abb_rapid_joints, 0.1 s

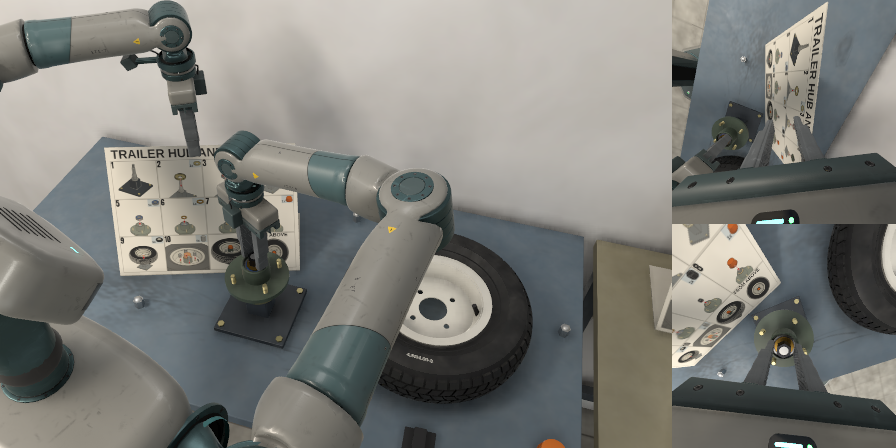R joints 97 2 -100 93 -84 79 -72, 535 111 185, 0 0 -100, -30 -95 0, 36. L joints 112 46 -106 92 -75 90 -3, 637 318 322, -1 0 -100, 73 68 -1, 37. Torso joints 746. Base. Camera -66 -404 1086, 61 33 -72, 49 -87 1
T_ROB_R: MoveAbsJ [96.5,2.1,-100.4,93.1,-84.0,79.4,-72.4], vmax, fine, tool0;
T_ROB_R: g_MoveTo 36.3;
T_ROB_L: MoveAbsJ [112.4,46.2,-105.7,92.3,-74.7,90.3,-3.3], vmax, fine, tool0;
T_ROB_L: g_MoveTo 36.7;
Set_torso [745.7];
Set_base [0.0,0.0,0.0];

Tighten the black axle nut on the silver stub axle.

T_ROB_R: MoveAbsJ [96.5,2.0,-100.4,93.0,-83.9,79.5,-72.6], vmax, fine, tool0;
Set_base [0.0,-0.1,0.0];
